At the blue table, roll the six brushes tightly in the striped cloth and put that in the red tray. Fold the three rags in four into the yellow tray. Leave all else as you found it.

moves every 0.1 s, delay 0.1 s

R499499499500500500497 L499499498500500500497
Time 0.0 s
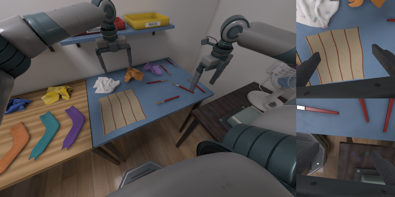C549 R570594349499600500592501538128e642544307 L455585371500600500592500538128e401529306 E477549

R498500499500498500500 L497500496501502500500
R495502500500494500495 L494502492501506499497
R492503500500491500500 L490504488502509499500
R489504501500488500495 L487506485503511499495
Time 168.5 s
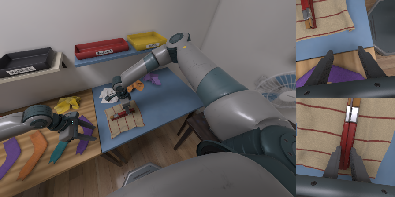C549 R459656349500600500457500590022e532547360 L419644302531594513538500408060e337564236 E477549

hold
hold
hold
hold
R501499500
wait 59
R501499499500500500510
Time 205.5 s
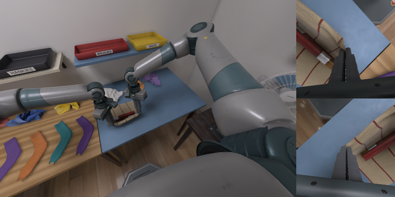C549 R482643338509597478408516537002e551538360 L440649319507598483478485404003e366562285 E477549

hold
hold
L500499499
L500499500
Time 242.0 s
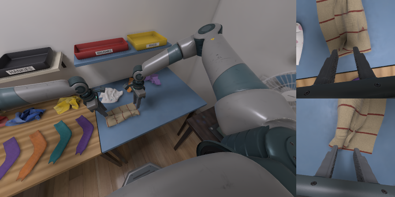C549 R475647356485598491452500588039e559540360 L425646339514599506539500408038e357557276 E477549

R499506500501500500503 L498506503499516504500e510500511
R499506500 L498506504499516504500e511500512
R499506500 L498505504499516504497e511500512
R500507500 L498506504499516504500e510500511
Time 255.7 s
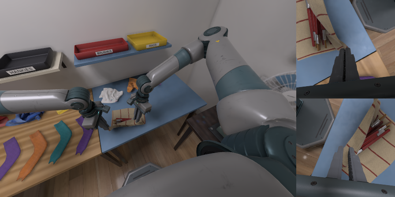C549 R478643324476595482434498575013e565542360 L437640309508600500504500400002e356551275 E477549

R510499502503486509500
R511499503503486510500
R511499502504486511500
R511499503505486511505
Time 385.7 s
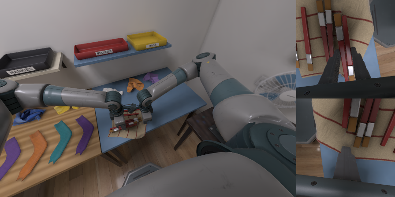C549 R491663329497600499474500597000e567567359 L457655319500600500530500405027e380559297 E477549

L503498517500502500500
L503499515501502500500
L503499511
L501499506
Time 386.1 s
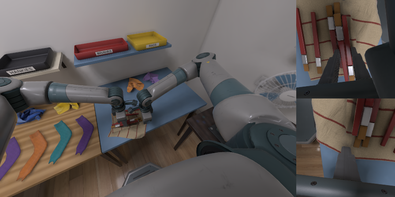C549 R491663329497600499474500597000e567567359 L458654325499600500527500404027e383559299 E477549

hold
hold
L500500500
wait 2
L500499499
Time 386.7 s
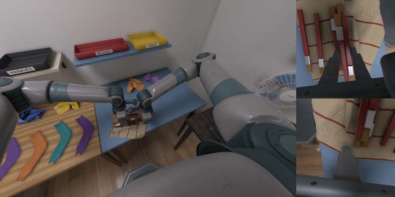C549 R491663329497600499474500597000e567567359 L459654326500600500527501404027e383559300 E477549

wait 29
L502501502500501500500
L505502505500502500500
L508504508500503500500
L509505509500503500500
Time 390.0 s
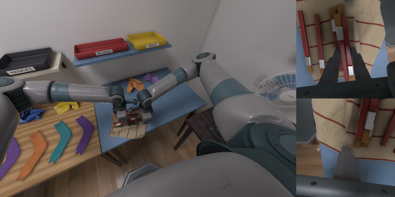C549 R491663329497600499474500597000e567567359 L459655327500600500526500404027e384559300 E477549

L508505509500503500500
L506505506
L504505504
L502505501
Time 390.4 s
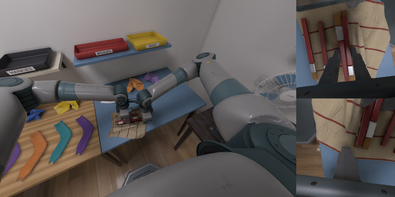C549 R491663329497600499474500597000e567567359 L462657331499600500523500403027e388561302 E477549

L501504500
L500504499
L500503499
L499503499
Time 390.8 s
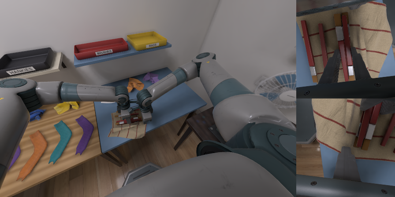C549 R491663329497600499474500597000e567567359 L463659331499600500523500403027e389562302 E477549

hold
hold
hold
hold
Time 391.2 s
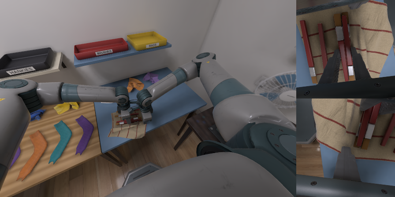C549 R491663329497600499474500597000e567567359 L463660331500600500523500403027e389563302 E477549

L500499499500500500513
hold
hold
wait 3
R501497499500500501510 L500496499e499496500
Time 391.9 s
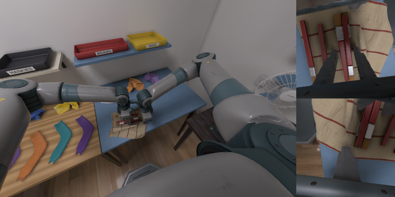C549 R491663329497600499474500597000e567567359 L463660331500600500523500403040e389563302 E477549

R501492500500500502508 L500493499e498492500
R501485501 L500489499
R501481501500500502500 L500487499
R502481501500500502504 L500488498
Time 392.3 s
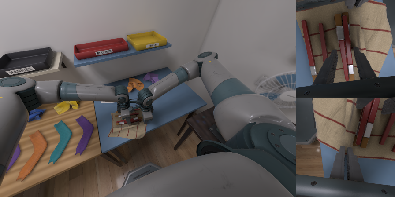C549 R492660329496600499474500597006e569566359 L463658331500600500523500403040e389561302 E477549

R502483502500500502509 L499491499500501500503
R502486504499502502500 L499495500
R503488508499504502505 L498497503500501500505
R503489513500508502500 L497499507
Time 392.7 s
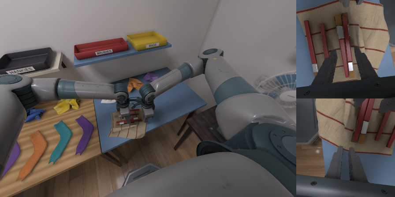C549 R492654331493600499475500597015e573562359 L463654331499600500522500402043e388559302 E477549

R503490518500512503507 L497500510500501499504
R503491522500516503500 L496500513500502499500
R504491525500518503506 L495500515500503500505
R504491527501520503500e515495495 L494500517501503500500
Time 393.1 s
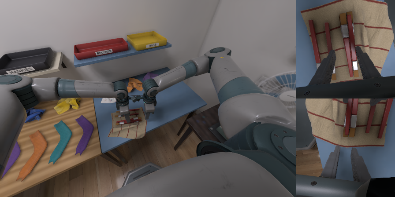C549 R494651337489599499488500599027e579560357 L462654335500600500520500402050e388559302 E477549

R504491528501522503505e514496495 L494500518501503500504
R504492529501522503500e512495496 L493500518501503500500
R504494528500521502504e510498497 L493500518500503500503
R503494526500520502500 L494500517500503500500
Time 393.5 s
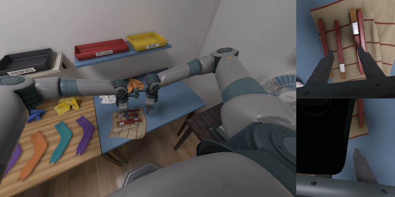C549 R495649347486599503514499599038e585560355 L460656341500600500517500401059e389560303 E477549

R502493523500518502503 L494499515500503500500
R502494519501515502500 L495499512
R502496514501511502500 L496499509501502500500
R501497508501507501500
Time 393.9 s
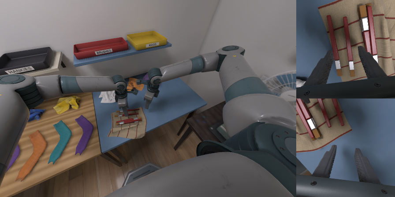C549 R496645356485599506537500593045e588557354 L458654347500600500513500401062e390559303 E477549

L499500501501500500503
hold
L500499499500500500500
hold
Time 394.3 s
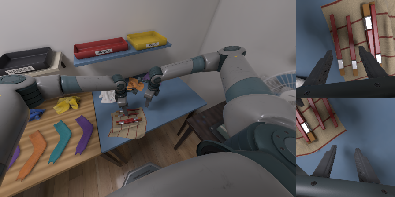C549 R497645359484598508542500591045e589558354 L457654349500600500512500401065e390560303 E477549

L500499499
hold
hold
L499503499
L499507499500499500497
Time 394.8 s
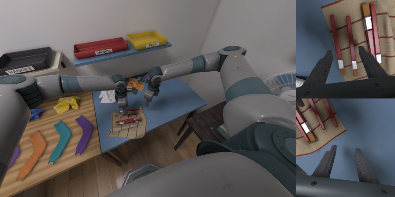C549 R497645359484598508542500591045e589558354 L457654349500600500512500401065e391560303 E477549

L499512498e505506502
L500514498e504507501
L500513498
L500510499
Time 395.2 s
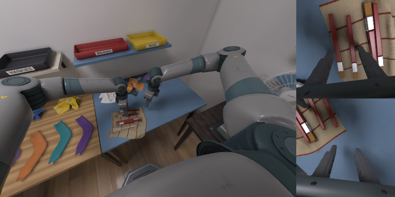C549 R497646359484598508542500591045e589558354 L457660349500600500513500401062e391562304 E477549

L499505499
R500499499 L499502499
hold
hold
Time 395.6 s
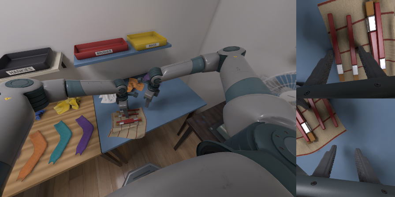C549 R497646359484598508542500591045e589558354 L457662349500600500513500401062e392564304 E477549

hold
L500499499500500500495
hold
L500499499500500500495
hold
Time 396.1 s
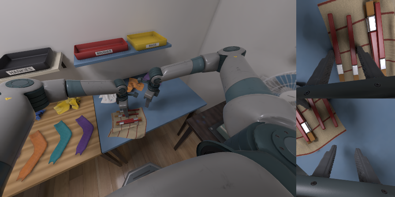C549 R497646359484598508542500591045e589558354 L457662349500600500513500401053e392564304 E477549

L500499498500500500495
hold
L500499498500500500495
hold
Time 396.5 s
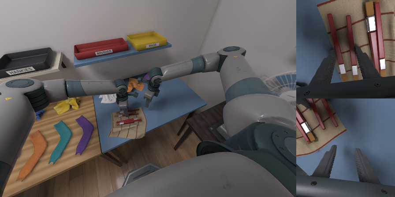C549 R497646359484598508542500591045e589558354 L457662349500600500513500401043e392564304 E477549

L499499499501500500495
hold
L499499499500500500495
hold
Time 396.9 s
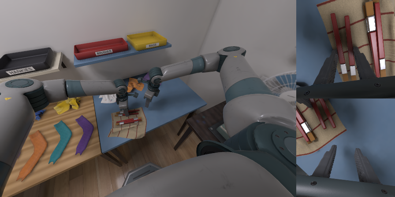C549 R497646359484598508542500591045e589558354 L457662349500600500513500401034e392564304 E477549

L500499499500500500495
hold
L500499499500500500495
hold
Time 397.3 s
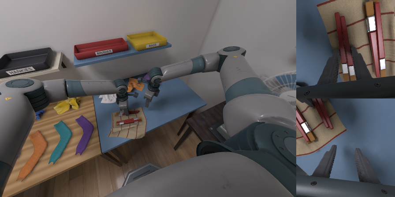C549 R497646359484598508542500591045e589558354 L457662349500600500513500401029e392564304 E477549

L499499499500500500495
hold
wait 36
L500496498
L500492497
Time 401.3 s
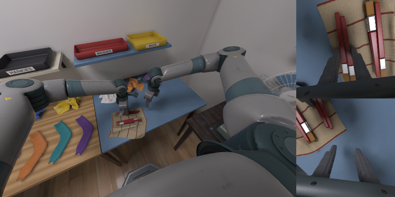C549 R497646359484598508542500591045e589558354 L457662349500600500513500401028e392564304 E477549

L501489496
L501487495500499500500
L501488496
L500490496
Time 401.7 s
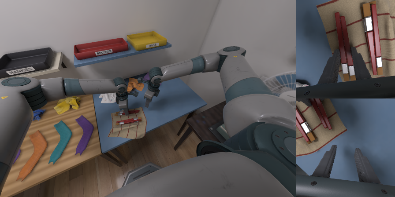C549 R497646359484598508542500591045e589558354 L458658348500600500514500401028e391562303 E477549

hold
L499497498
hold
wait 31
L502497494501499500500
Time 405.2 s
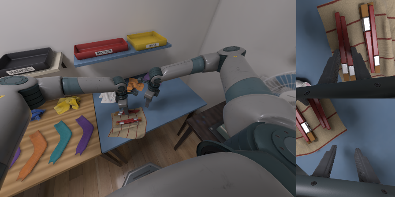C549 R497646359484598508542500591045e589558354 L458657347500600500514500401028e391561303 E477549

L504495488501498500500
L506493484500497500500
L506494482500497500500
L506496482500497499500
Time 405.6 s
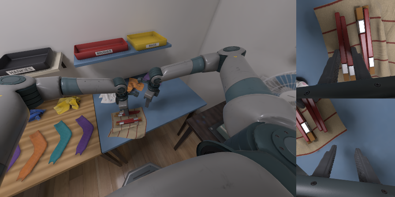C549 R497646359484598508542500591045e589558354 L459655343499600500516500401028e390560303 E477549

L506498482
L506499482500498500500
L505500482499498500500e502500501
L505501482499498500500e500500500
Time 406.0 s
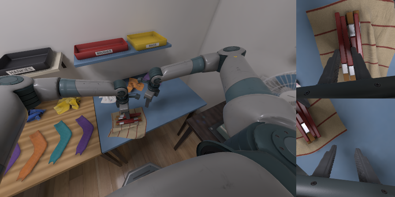C549 R497646359484598508542500591045e589558354 L462655337500600501519501402028e389560302 E477549

L504501484500498500500
L503500486500498500500
L502500489
hold
